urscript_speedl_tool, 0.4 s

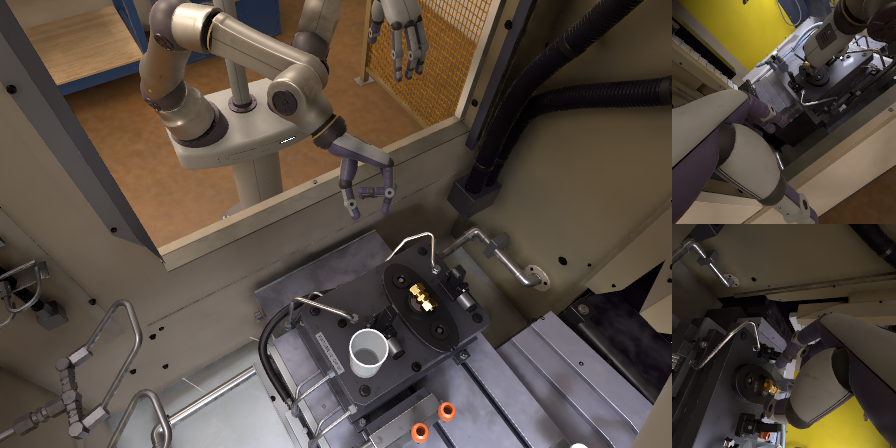R 84 667 483, 12 75 -65, 98 0 18, 19, tips 17 22 137, 25 80 138, 5 36 98, -11 31 88. L 121 553 789, 0 100 0, -44 0 90, 106, tips 17 12 136, 28 -115 137, 6 -116 138, -18 -116 134. Camera 811, 2 83 56, 100 -3 0

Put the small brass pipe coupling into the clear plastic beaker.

speedl(in_tool([-0.041, 0.105, 0.128, -0.20, -0.68, -0.53]), a=5) # right
rq_move(207) # right
set_thumb([0.000, 0.000, 0.000]) # right
set_index([0.000, 0.000, 0.000]) # right
set_middle([0.000, 0.000, 0.000]) # right
set_ring([0.000, 0.000, 0.000]) # right
speedl(in_tool([0.000, 0.000, 0.000, 0.00, 0.00, 0.00]), a=5) # left
rq_move(0) # left
set_thumb([0.000, 0.000, 0.000]) # left
set_index([0.000, 0.000, 0.000]) # left
set_middle([0.000, 0.000, 0.000]) # left
set_ring([0.000, 0.000, 0.000]) # left
